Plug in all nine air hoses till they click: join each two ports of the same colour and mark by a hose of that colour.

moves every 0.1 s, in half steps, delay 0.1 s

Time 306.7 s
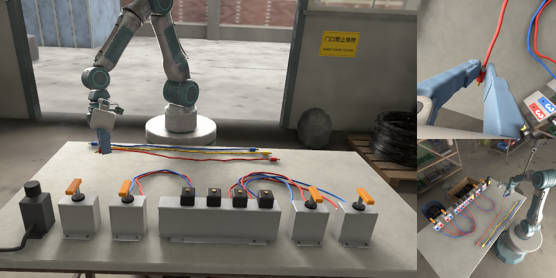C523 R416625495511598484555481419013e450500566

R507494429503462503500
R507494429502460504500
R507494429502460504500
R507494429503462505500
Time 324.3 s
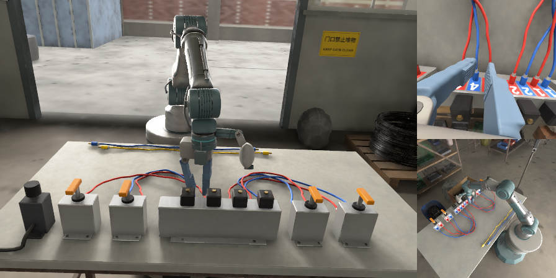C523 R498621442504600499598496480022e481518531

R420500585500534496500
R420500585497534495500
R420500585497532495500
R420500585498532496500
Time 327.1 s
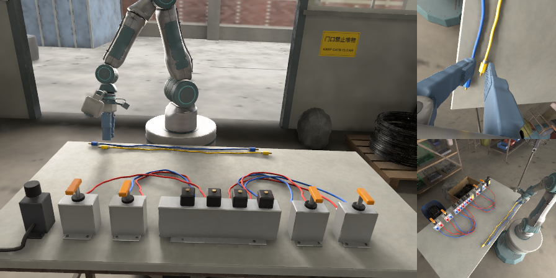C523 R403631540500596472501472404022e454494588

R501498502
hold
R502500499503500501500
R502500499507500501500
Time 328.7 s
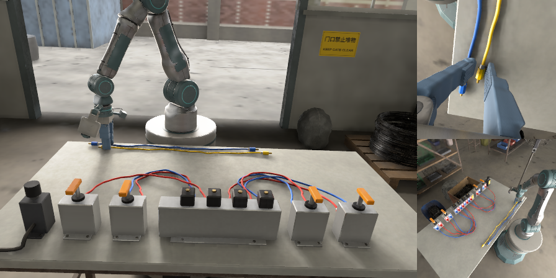C523 R404640536500600500501500400022e445499574

R501502484496500500497
R501498488491500500497
R501498493485500500497
R502498495478500501500
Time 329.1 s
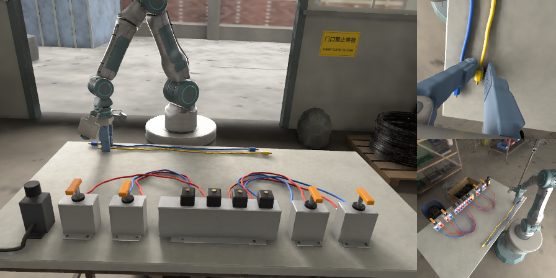C523 R404641534500600495501495400019e445499574

R503498492474500501500
R503500492473500499500
R502500490476500500500
R501502493480500500500
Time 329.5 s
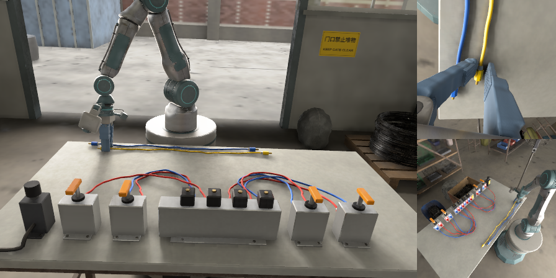C523 R404640532500598478501478402019e445498578

R501504493487500500500
R501508497
R501510497
hold
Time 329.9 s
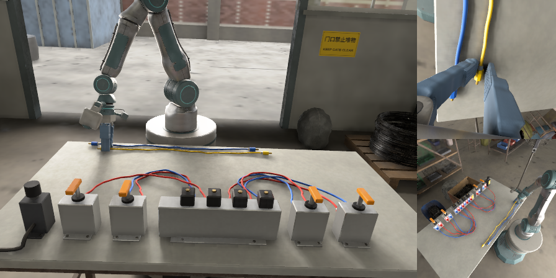C523 R404641532500596473501473404019e444498579

R501504497498500501481
hold
hold
hold
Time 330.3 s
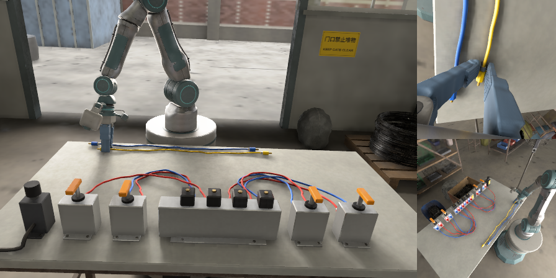C523 R404641532500596473501473404013e444498579

hold
hold
hold
hold
R503484497500494500500
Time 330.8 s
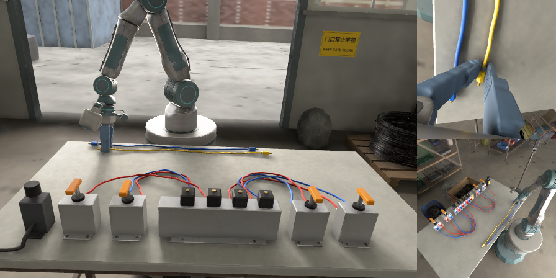C523 R404641532500596473501473404013e444498579

R502464495500488500500
R500436487503478501500
R501424478504470500500
R499436454504462500500
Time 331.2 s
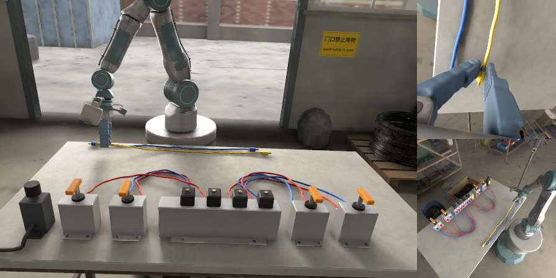C523 R404631529503597474514474404013e450496582

R499462435504460500500
R496484420504460500500
R494490415505460502500
R494492415503460503500
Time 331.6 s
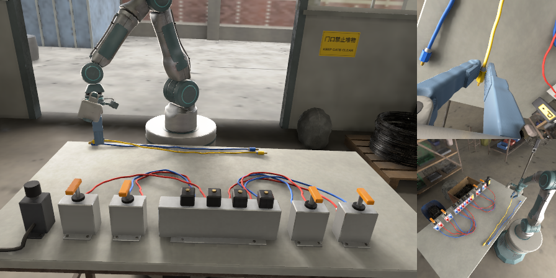C523 R403626514509598481540479411013e447498575

R496494414503460503500
R496494414501460502500
R495494412502460504500
R493494413502460504500
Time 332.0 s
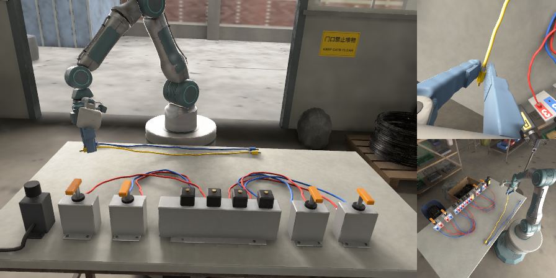C523 R401625496512598486564482425013e442503563

R494494415502460504500
R494494415502460504500
R494492415502462504500
R493494413503462505500
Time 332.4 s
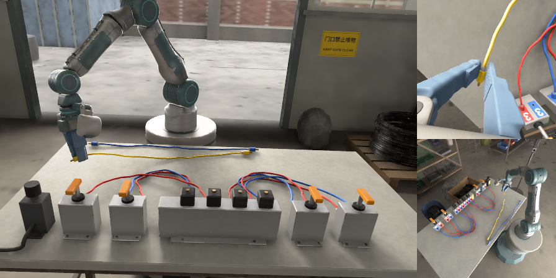C523 R400624479513599492583485446013e439511551

R493494413503460505500
R493494413501460506500
R493494413500460504500
R494496415500460504500
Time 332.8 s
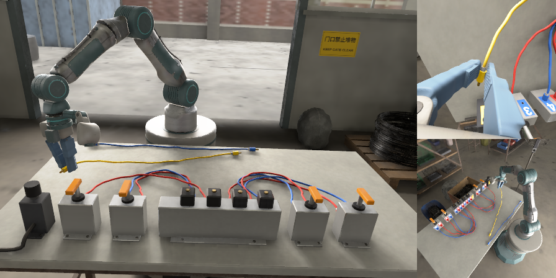C523 R399624461511599497595489471013e436521538

R494500415500462504500
R495514423500466504500
R497530435500472504500
R499538454497480503500
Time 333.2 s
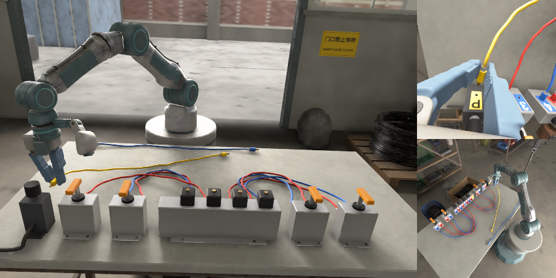C523 R397627445508600501599492494013e434534526

R500534471497486503500
R501518488
R503506497
hold
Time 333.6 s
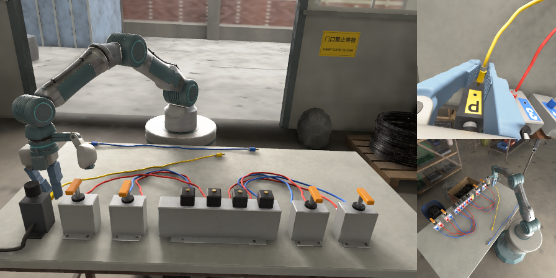C523 R397632441507600500600493501013e434539522

hold
hold
hold
R503496503
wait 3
R502496490
R501496478
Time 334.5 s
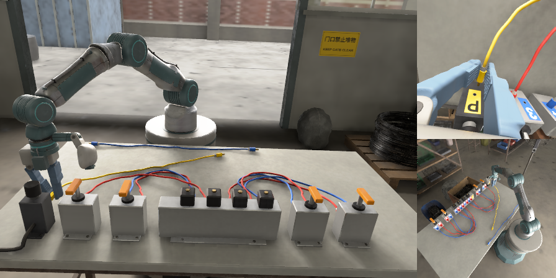C523 R398632441507600500600493501013e434539522

R500496471
R500496476
R501496478
R502496479
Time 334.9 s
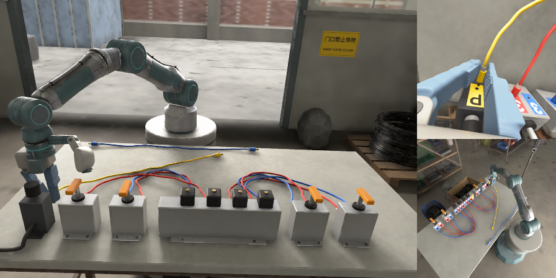C523 R397631435507600500600493501013e433545518

R502496481
R503498483
R503498488
hold
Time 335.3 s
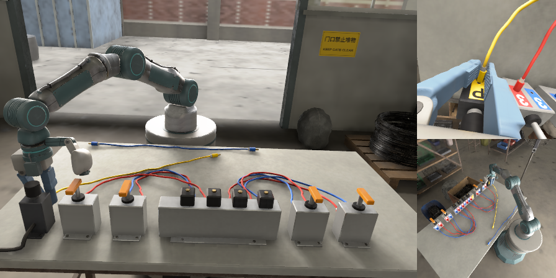C523 R397631432507600500600493500013e433549516

hold
R500498487496498500500
R502498479
R502498475
